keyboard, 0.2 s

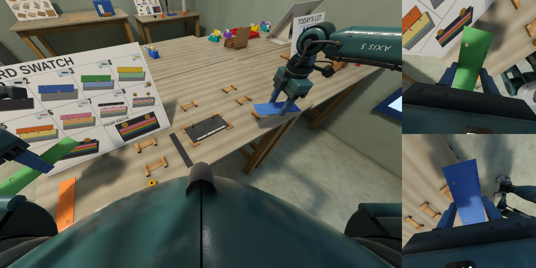R 280 321 385, 0 100 0, 15 0 -99, 59. L -383 286 144, -1 100 0, 90 1 -43, 53. Base. Head 0 52. Camera 418, 0 78 62, 100 0 0

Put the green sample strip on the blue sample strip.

R> a6 w1 x8 L> x8
